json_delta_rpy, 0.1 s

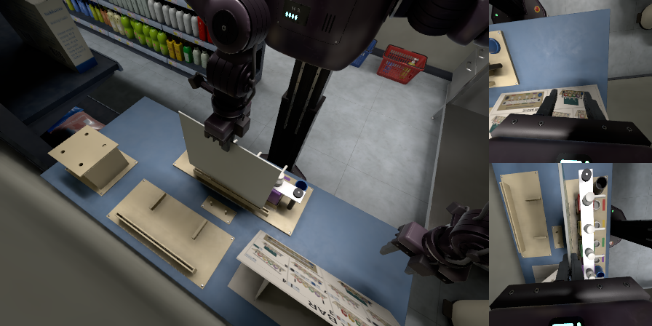R 405 -44 280, 0 -6 -100, -100 0 0, 4. L 403 431 185, 0 0 -100, 20 98 0, 51. Base. Camera 675 151 719, -48 -25 -84, -52 85 4

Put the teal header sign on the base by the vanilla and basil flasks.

{"right": {"position": {"x": 0.5, "y": 0.0, "z": -1.8}, "grip": 0.00}}
